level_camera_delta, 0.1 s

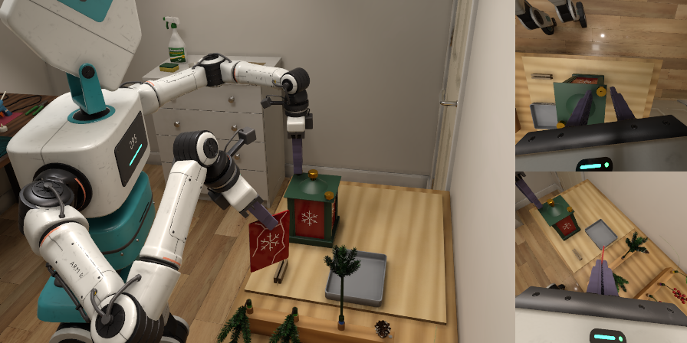R -17 598 822, 44 84 31, 47 8 -88, 2. L 70 719 1258, 0 100 0, 10 0 100, 44. Base. Camera 924, -3 50 86, 100 7 0

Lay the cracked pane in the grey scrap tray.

R522512553508517504498 L502473508501500497500 B500500500
